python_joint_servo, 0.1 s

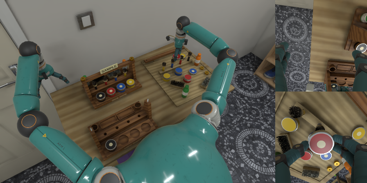R joints 102 94 -63 78 -83 98 -115, 530 -503 138, 1 -3 -100, 57 -82 3, 47, tips 0 -33 146, 12 31 147, -12 31 147. L joints 130 54 -76 50 -81 107 -63, 645 238 224, 0 0 -100, 0 -100 0, 126, tips 0 75 145, 12 -74 147, -12 -74 147. Torso joints 363. Base. Camera -68 218 924, 51 -35 -79, -58 -82 -1
right.servo_j([1.772, 1.640, -1.091, 1.361, -1.443, 1.714, -2.002])
right.gripper.move(0.047)
right.move_thumb(0.000, -0.033, 0.146)
right.move_index(0.012, 0.031, 0.147)
right.move_middle(-0.012, 0.031, 0.147)
left.servo_j([2.270, 0.942, -1.330, 0.880, -1.409, 1.864, -1.101])
left.gripper.move(0.126)
left.move_thumb(0.000, 0.075, 0.145)
left.move_index(0.012, -0.074, 0.147)
left.move_middle(-0.012, -0.074, 0.147)
torso.move(0.363)
base.move(0.000, 0.000, 0.000)

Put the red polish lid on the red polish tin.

right.servo_j([1.659, 1.823, -1.090, 1.536, -1.351, 1.615, -2.058])
right.gripper.move(0.033)
right.move_thumb(0.000, -0.019, 0.142)
right.move_index(0.012, 0.020, 0.145)
right.move_middle(-0.012, 0.020, 0.145)
